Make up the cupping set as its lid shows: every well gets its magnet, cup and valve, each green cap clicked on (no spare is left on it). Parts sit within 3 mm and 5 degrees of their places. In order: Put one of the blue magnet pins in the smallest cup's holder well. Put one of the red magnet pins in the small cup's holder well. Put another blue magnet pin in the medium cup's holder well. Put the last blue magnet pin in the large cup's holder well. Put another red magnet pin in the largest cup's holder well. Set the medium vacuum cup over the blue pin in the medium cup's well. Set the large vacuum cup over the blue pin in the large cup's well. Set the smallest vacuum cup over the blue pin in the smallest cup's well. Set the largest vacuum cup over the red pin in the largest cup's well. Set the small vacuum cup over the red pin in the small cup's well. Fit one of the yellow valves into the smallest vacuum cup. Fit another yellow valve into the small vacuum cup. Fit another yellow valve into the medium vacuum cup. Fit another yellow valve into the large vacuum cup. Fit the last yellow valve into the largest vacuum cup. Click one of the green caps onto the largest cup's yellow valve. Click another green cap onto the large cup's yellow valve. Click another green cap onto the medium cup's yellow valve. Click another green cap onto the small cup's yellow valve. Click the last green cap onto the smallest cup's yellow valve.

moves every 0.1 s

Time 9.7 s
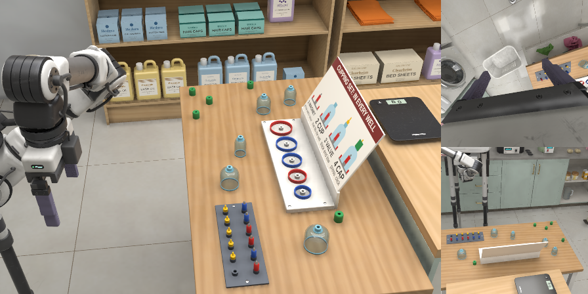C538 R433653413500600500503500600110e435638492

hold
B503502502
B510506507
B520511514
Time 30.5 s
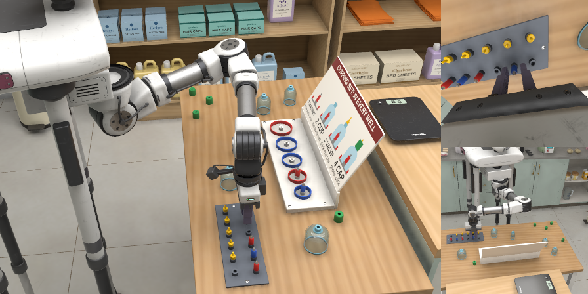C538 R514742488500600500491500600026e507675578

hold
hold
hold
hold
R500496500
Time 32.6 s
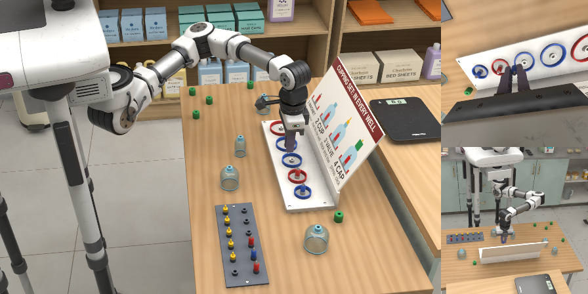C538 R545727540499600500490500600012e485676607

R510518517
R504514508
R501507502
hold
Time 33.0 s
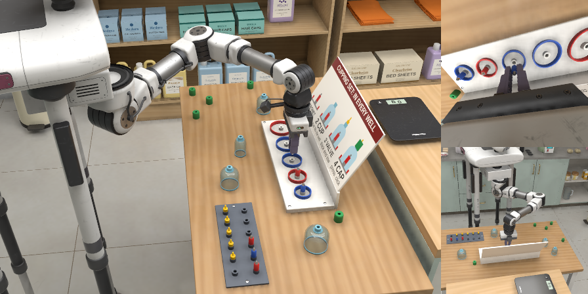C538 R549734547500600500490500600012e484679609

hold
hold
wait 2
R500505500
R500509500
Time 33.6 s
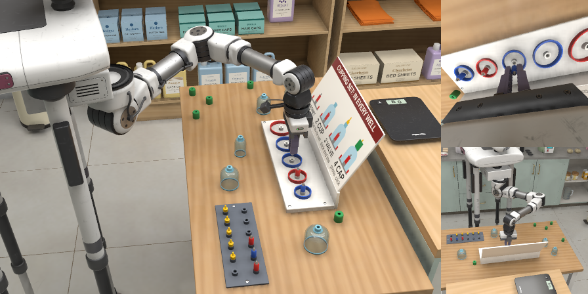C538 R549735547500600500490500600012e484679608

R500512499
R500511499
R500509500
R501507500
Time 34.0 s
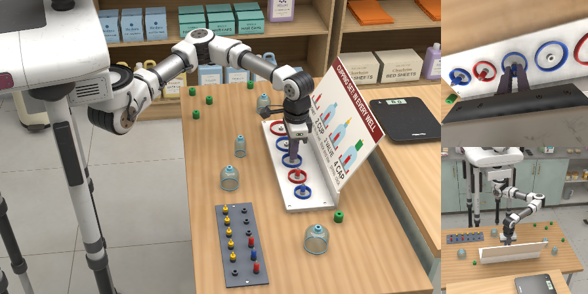C538 R549739547500600500491500600012e484681609

R501504500
R500502500
hold
hold
R500500500500500500510
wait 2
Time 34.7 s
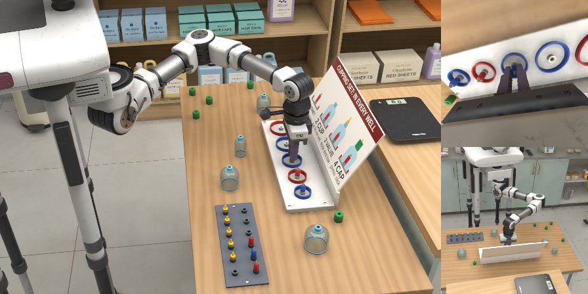C538 R549740547500600500491500600012e484682609

hold
hold
hold
R500499500
R500492500
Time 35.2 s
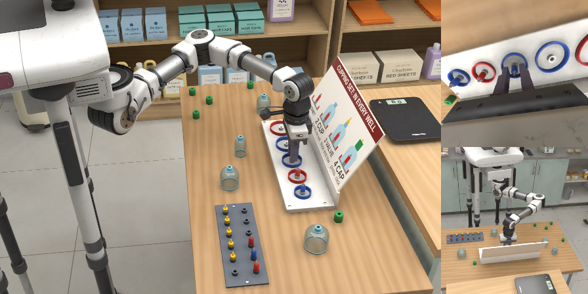C538 R549740547500600500491500600022e484682609

R499484499500500500504
R491473493
R482466486
R473466477
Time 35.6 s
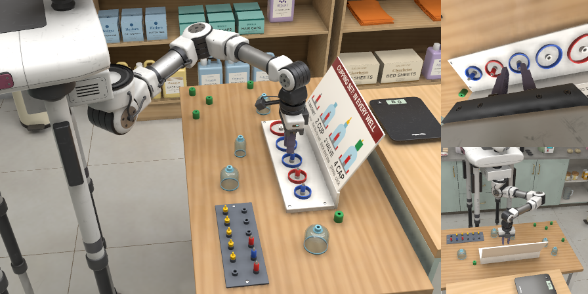C538 R545728543500600500490500600026e483676608

R468472470
R465479466
R464484463
R465488460
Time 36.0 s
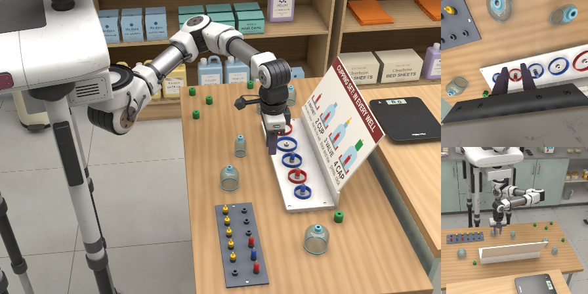C538 R530719528500600500490500600026e484670606

R467490458
R469493456
R471496454
R474498452
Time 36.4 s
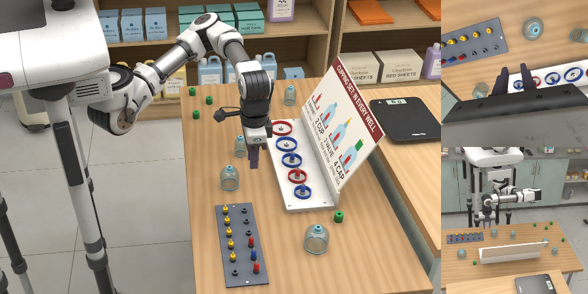C538 R517717510500600500490500600026e490664598

R478500450
R482502449
R486505448e528500457
R492507448e530511453
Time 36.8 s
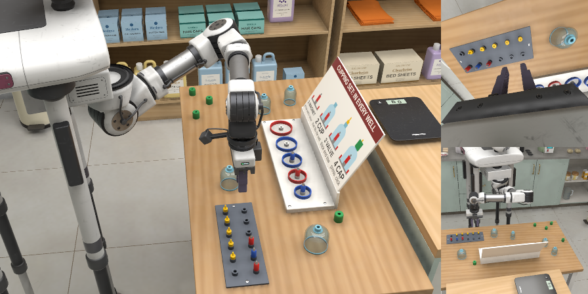C538 R510718489500600500490500600026e501661581

R497510448e527512451
R503513448
R508516450
R514520456
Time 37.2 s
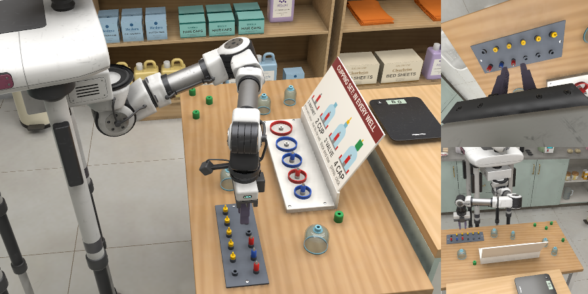C538 R512724467500600501490499600026e511665560

R517523464
R514521476
R509518488
R505510496
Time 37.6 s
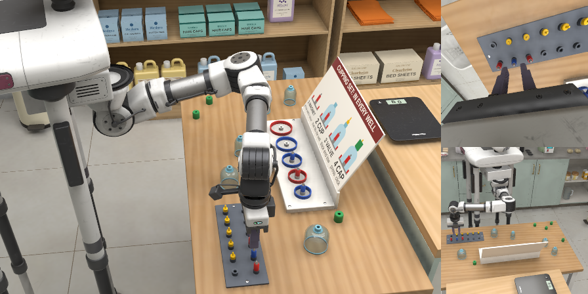C538 R517732459500600501490499600026e514670549

R502504499
hold
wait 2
R500506500
R500512500
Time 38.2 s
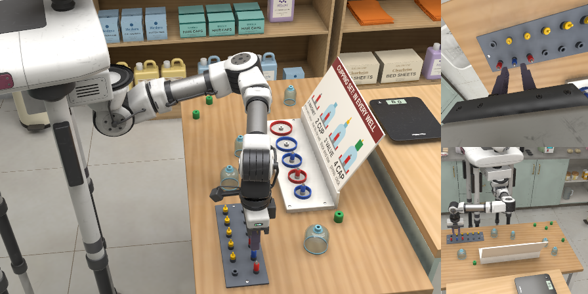C538 R517732459500600500490500600026e514671549

R500519500
R501521500
R500519500
R500512500
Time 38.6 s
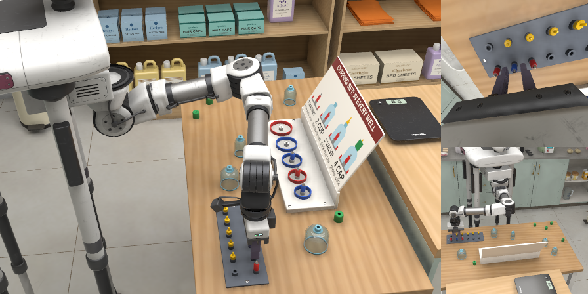C538 R517741459500600500490500600026e515674548

R500506500
hold
hold
R500499500500500500474
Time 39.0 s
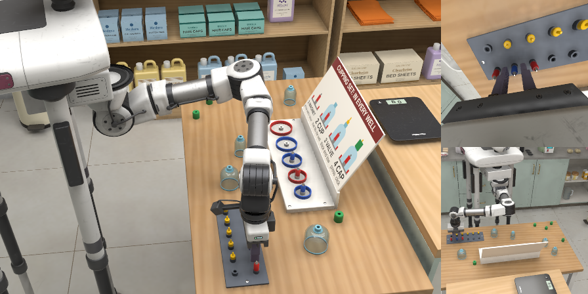C538 R517743459500600500491500600026e516675548

hold
hold
hold
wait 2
R500499500
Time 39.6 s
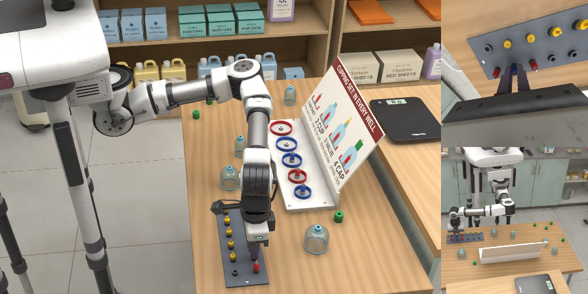C538 R517742459500600500491500600012e515675548

R500492500
R501483502
R503473512
R506468524
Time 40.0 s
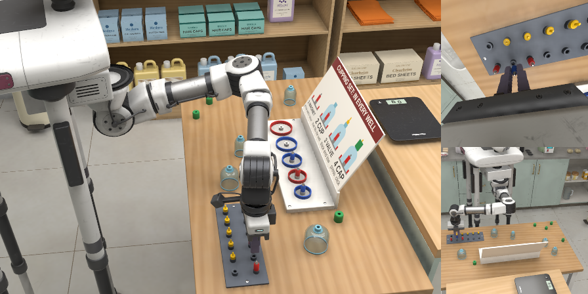C538 R518738459500600500491500600012e515672550

R510471538
R513477547
R515484552
R515487554
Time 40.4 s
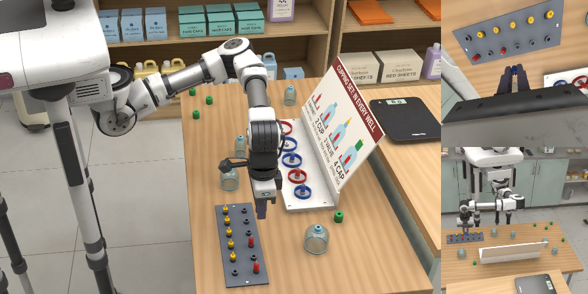C538 R522726475500600500490500600012e509668568

R516490555
R515492555
R515494555
R515495555
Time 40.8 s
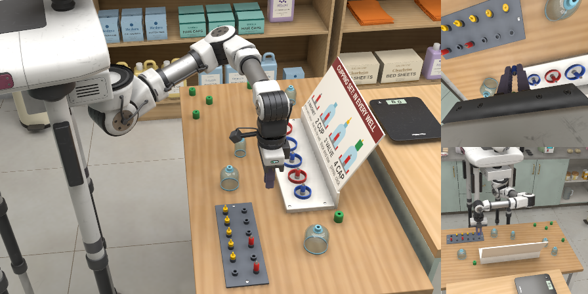C538 R529722501500600500491500600012e500668587

R516496555
R516497555
R516499556
R516501556
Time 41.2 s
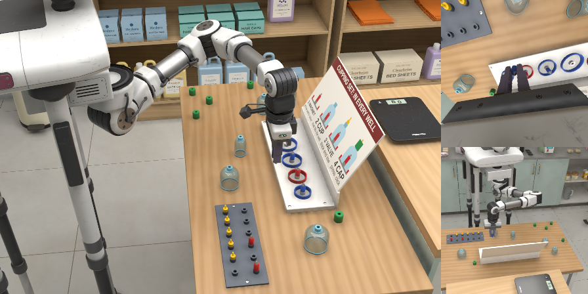C538 R536721524500600500491500600012e489671601

R516503555
R515505555
R515508555
R515511554
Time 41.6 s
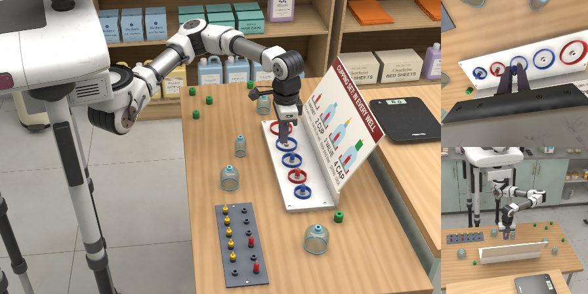C538 R542723547500600500491500600012e479675611

R514516550
R513520544
R509522529
R504519515
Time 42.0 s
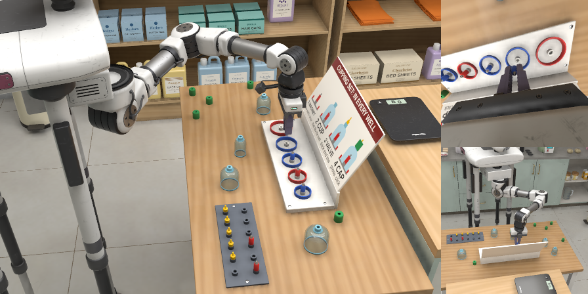C538 R547731565499600500490500600012e473680616

R501512505
hold
hold
hold
hold
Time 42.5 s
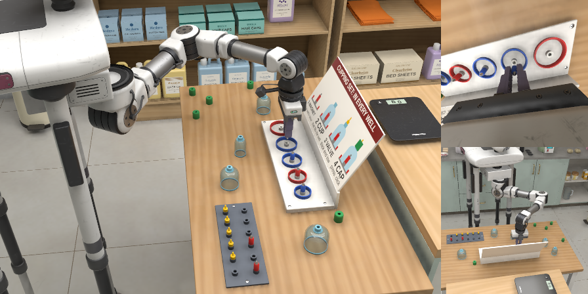C538 R547734566500600500491500600012e473681616

hold
R500505500
R500509500
R500512500
R500511500
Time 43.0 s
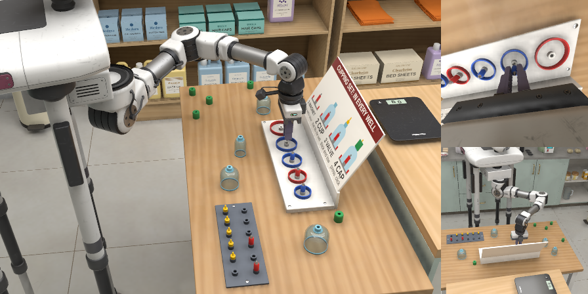C538 R547737566500600500491500600012e473683617

R499510499
R500507499
R500505500
hold
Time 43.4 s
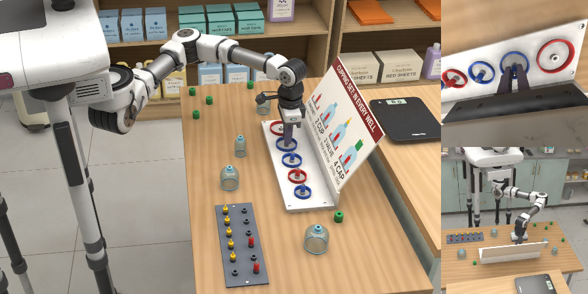C538 R547740566500600500490500600012e473684617

R500500500
hold
R500500500500500500510
hold
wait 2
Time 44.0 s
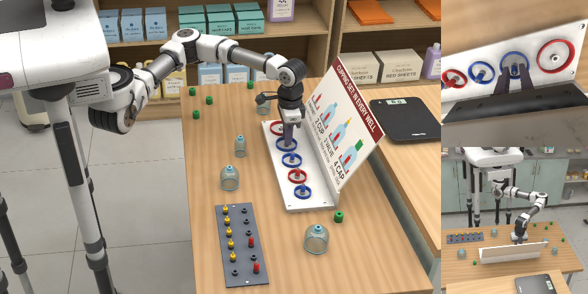C538 R547740566500600500490500600022e473684617

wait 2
R500499500
R500492500
R499484499500500500504
R492472492
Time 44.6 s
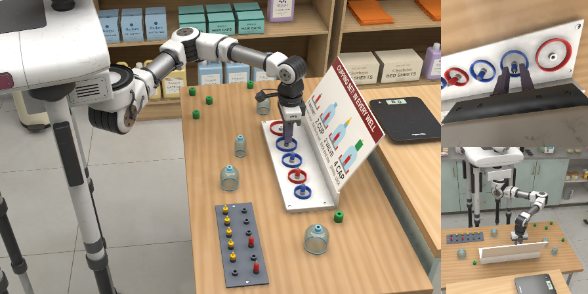C538 R547737566500600500490500600022e473683617

R483465485
R474465476
R469471469
R467476465
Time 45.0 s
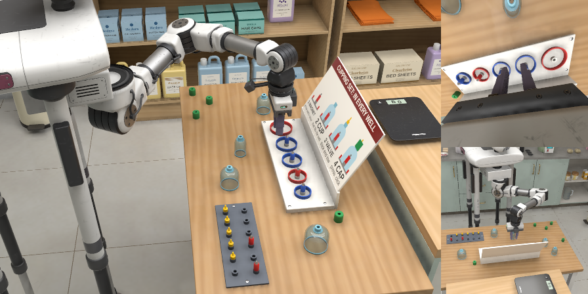C538 R539724559500600500490500600026e471675616

R467480462
R468484459
R469487457
R471490455
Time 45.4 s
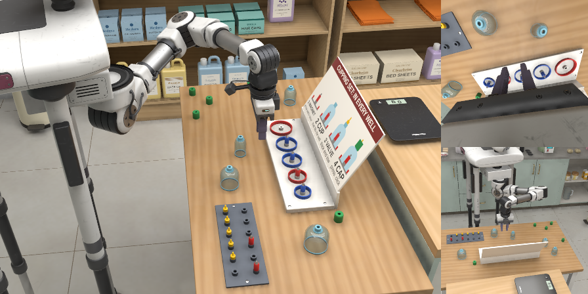C538 R524716540500600500490500600026e473669614

R472492453
R475494451
R478496450
R482498449
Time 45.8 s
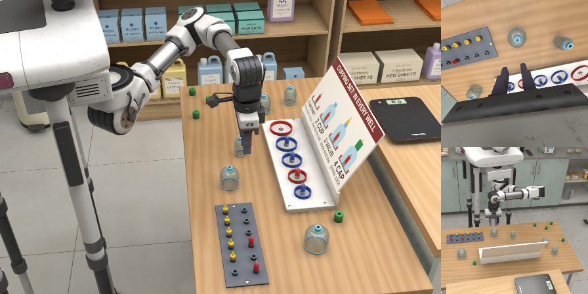C538 R514713520500600500490500600026e483663604

R484500448
R489502447e535496460
R493505446e538506456
R498509447e535507453
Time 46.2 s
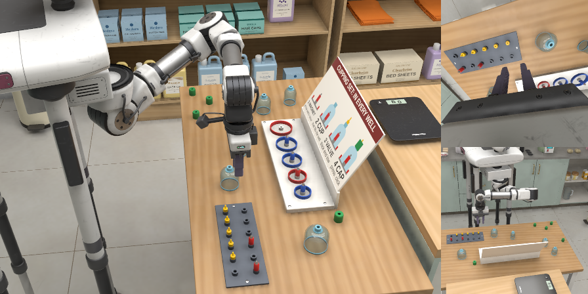C538 R509714498500600500490500600026e497661587

R503512448
R509516450
R513522452
R516528460
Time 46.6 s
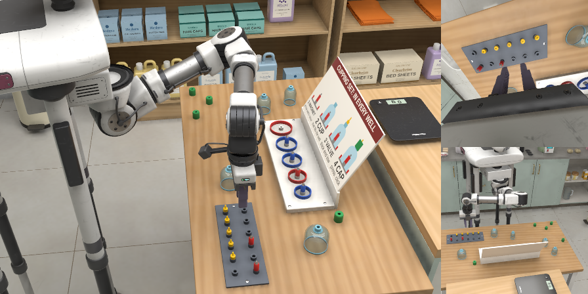C538 R512721477500600501490499600026e508662567

R515531470
R511528482
R506521492
R503512498
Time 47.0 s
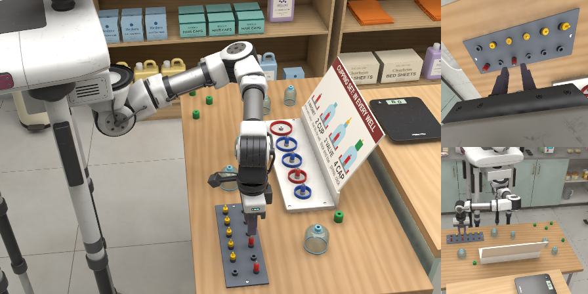C538 R516732468500600501490499600026e512668558

hold
hold
hold
hold
R500506500
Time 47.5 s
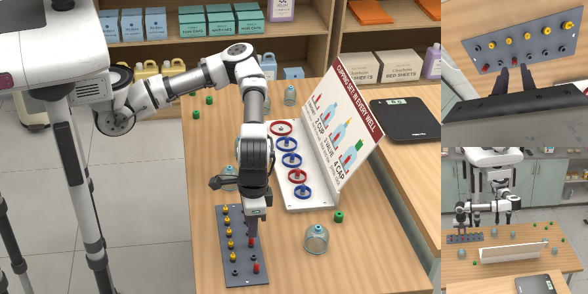C538 R516733468500600500490500600026e512669558

R500512500
R500518500
R500520500
R501517500
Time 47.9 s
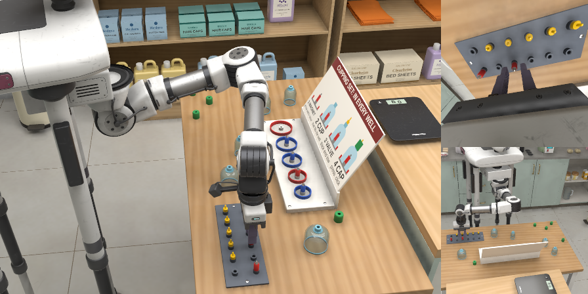C538 R516738468500600500491500600026e513672558

R501511500
R500505500
hold
hold
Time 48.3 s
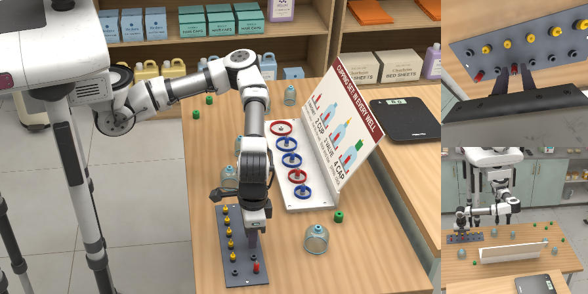C538 R516742468500600500491500600026e514673558

R500500500500500500474
hold
hold
hold
hold
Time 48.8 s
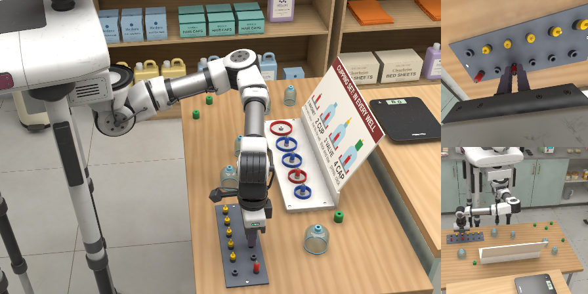C538 R516742468500600500491500600012e514673558

hold
R500499500
R500492500
R501484502
R503478510
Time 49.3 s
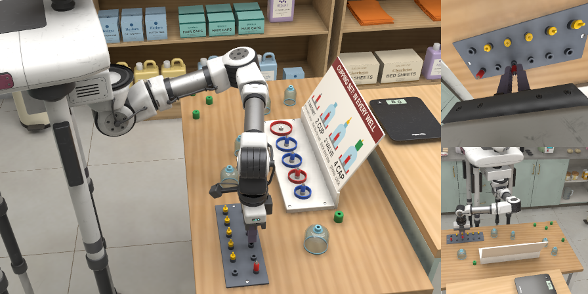C538 R516739469500600500491500600012e513672558

R505477520
R508479535
R510483546
R513487553
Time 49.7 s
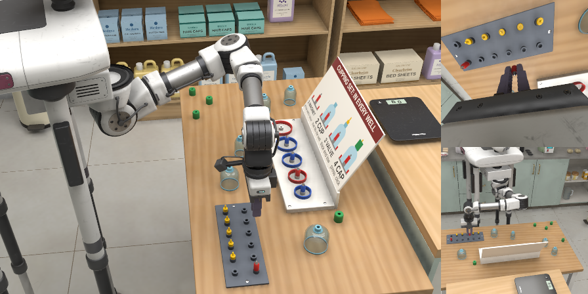C538 R520731482500600500490500600012e508668571

R513490554
R513492554
R513493554
R514494555
